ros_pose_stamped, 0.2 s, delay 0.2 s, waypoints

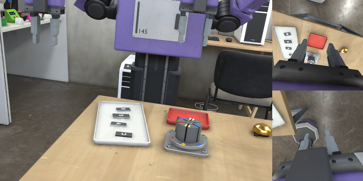R 472 -304 168, 0 0 -100, 3 -100 0, 40. L 440 99 206, 0 -1 -100, -2 100 -1, 54. Camera 1304 23 331, -95 -7 -32, -10 99 9
right_pose: {position: {x: 0.4720, y: -0.3038, z: 0.1681}, orientation: {x: 1.000, y: 0.014, z: 0.000, w: 0.000}}
right_gripper: {position: 0.0399}
left_pose: {position: {x: 0.4403, y: 0.0991, z: 0.2059}, orientation: {x: 0.012, y: -1.000, z: 0.004, w: 0.000}}
left_gripper: {position: 0.0540}

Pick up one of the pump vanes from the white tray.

right_pose: {position: {x: 0.5114, y: -0.2328, z: 0.1399}, orientation: {x: 0.961, y: 0.278, z: -0.001, w: 0.001}}
right_gripper: {position: 0.0358}
left_pose: {position: {x: 0.4775, y: 0.0967, z: 0.2007}, orientation: {x: 0.230, y: -0.970, z: 0.060, w: 0.043}}
left_gripper: {position: 0.0099}
